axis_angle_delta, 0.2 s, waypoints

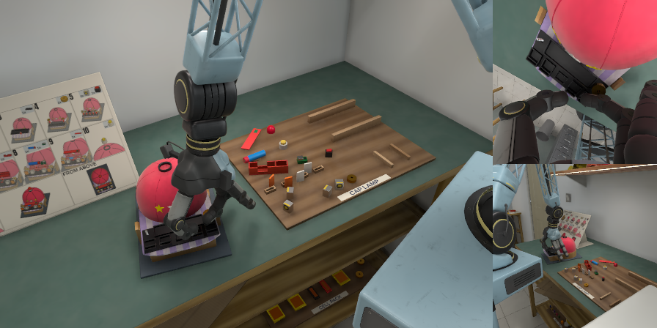R 523 209 74, -2 23 -97, 9 -97 -23, 19, tips 0 -23 158, 30 122 159, 0 19 158, -30 122 159. Camera 76 481 656, 56 -52 -64, -71 -70 -6

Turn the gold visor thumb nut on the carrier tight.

position: -0.2 1.2 0.4; rotation: 0.98 0.20 0.07 0.4; gripper: 2.3; thumb: 0.0 0.0 0.0; index: 0.0 0.3 -0.3; middle: 0.0 0.3 0.3; ring: 0.0 0.2 -0.2
